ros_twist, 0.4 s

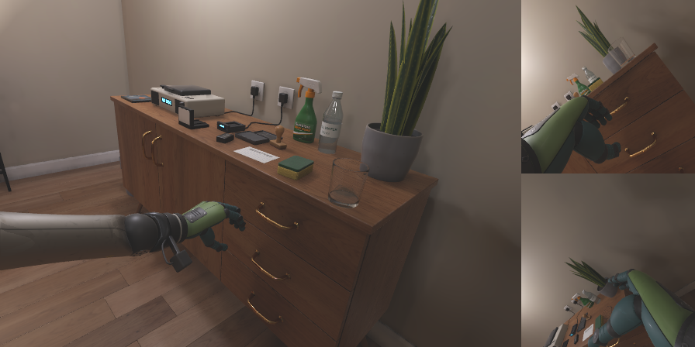R 463 -117 517, 30 95 -11, 95 -31 -7, 96, tips 15 -12 123, 21 106 124, 4 106 125, -13 107 122, -28 104 102. L 475 316 69, 64 2 -77, -77 -4 -64, 42, tips 15 -18 125, 21 -76 126, 4 -74 125, -12 -74 122, -27 -76 109. Camera 136 -126 475, 62 67 -40, 75 -65 9

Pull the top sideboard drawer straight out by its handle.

right_twist: {linear: {x: 0.000, y: 0.000, z: 0.000}, angular: {x: 0.00, y: 0.00, z: 0.00}}
right_gripper: {position: 0.096}
right_thumb: {thumb_x: 0.000, thumb_y: 0.000, thumb_z: 0.000}
right_index: {index_x: 0.000, index_y: 0.000, index_z: 0.000}
right_middle: {middle_x: 0.000, middle_y: 0.000, middle_z: 0.000}
right_ring: {ring_x: 0.000, ring_y: 0.000, ring_z: 0.000}
right_little: {little_x: 0.000, little_y: 0.000, little_z: 0.000}
left_twist: {linear: {x: 0.143, y: 0.005, z: 0.018}, angular: {x: 0.00, y: 0.00, z: 0.00}}
left_gripper: {position: 0.030}
left_thumb: {thumb_x: 0.000, thumb_y: -0.009, thumb_z: -0.001}
left_index: {index_x: 0.000, index_y: 0.009, index_z: -0.001}
left_middle: {middle_x: 0.000, middle_y: 0.004, middle_z: -0.001}
left_ring: {ring_x: 0.000, ring_y: 0.000, ring_z: 0.000}
left_little: {little_x: 0.000, little_y: 0.003, little_z: 0.000}
